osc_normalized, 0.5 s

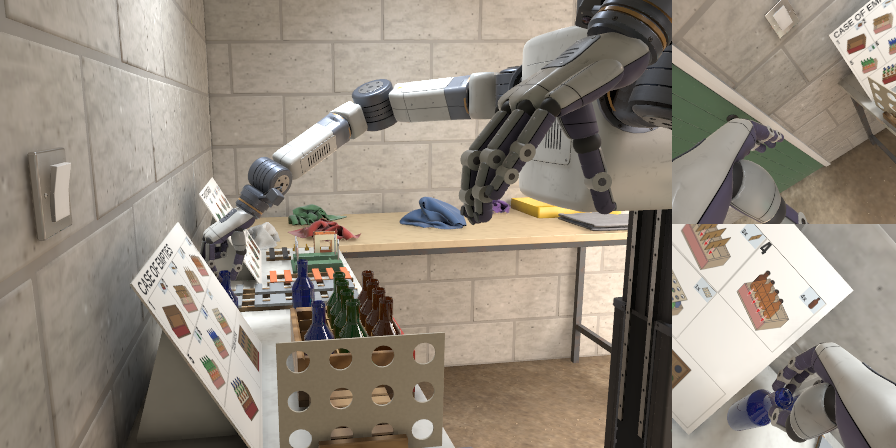R 665 -288 144, 2 0 -100, 97 26 2, 15, tips 15 31 124, 24 61 125, 6 62 125, -10 40 63, -21 39 58. L 349 430 389, 0 0 -100, -100 0 0, 96, tips 15 12 123, 21 -106 124, 4 -106 125, -13 -107 122, -28 -104 102. Base. Camera 580 895 467, -12 -97 -19, -99 13 -2

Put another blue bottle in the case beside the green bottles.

[0.004, -0.002, 0.207, 0.000, 0.000, 0.000, 0.99, -0.005, 0.015, -0.006, -0.001, -0.014, -0.009, 0.000, -0.010, -0.004, 0.001, -0.001, -0.025, 0.003, 0.005, -0.024, 0.000, 0.000, 0.000, 0.000, 0.000, 0.000, -1.00, 0.000, 0.000, 0.000, 0.000, 0.000, 0.000, 0.000, 0.000, 0.000, 0.000, 0.000, 0.000, 0.000, 0.000, 0.000, 0.000, 0.000, 0.000]
